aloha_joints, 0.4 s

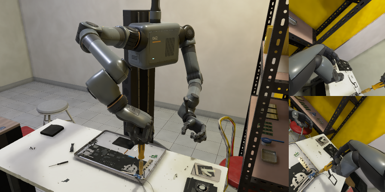R joints 73 88 -86 68 144 -56 -64, 592 -506 180, 3 4 -100, 73 68 5, 7, tips 17 30 123, 25 62 124, 6 45 63, -14 43 56. L joints 23 3 -48 81 132 21 -19, 561 -226 81, 32 -95 -4, -94 -32 9, 40, tips 16 -18 123, 26 -75 124, 6 -75 124, -13 -40 67. Torso joints 607. Camera 1070 -865 582, -73 57 -38, 61 79 1
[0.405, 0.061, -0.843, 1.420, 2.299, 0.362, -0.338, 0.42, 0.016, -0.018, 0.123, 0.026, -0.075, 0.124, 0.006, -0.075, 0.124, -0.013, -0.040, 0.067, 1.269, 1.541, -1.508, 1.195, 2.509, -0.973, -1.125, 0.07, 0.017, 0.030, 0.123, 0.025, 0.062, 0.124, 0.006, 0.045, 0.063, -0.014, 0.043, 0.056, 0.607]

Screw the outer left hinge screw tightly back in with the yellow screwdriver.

[0.405, 0.061, -0.843, 1.421, 2.299, 0.362, -0.338, 0.42, 0.016, -0.018, 0.123, 0.026, -0.075, 0.124, 0.006, -0.074, 0.124, -0.013, -0.041, 0.066, 1.260, 1.542, -1.506, 1.199, 2.512, -0.965, -1.131, 0.00, 0.020, 0.044, 0.119, 0.024, 0.046, 0.118, 0.006, 0.045, 0.063, -0.014, 0.043, 0.056, 0.607]
